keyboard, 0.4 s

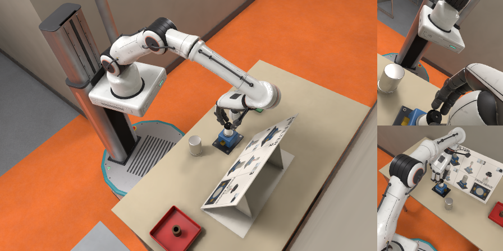R 78 966 728, 0 100 1, -66 -1 75, 25, tips 20 44 177, 33 90 177, 8 91 178, -14 61 79, -31 60 72. Base. Camera 1103, -7 80 60, 100 9 0

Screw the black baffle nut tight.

> f1 q44 z3 thumb 0 -1 0 index 0 1 1 middle 1 0 0 ring 1 -2 8 little 1 -4 10
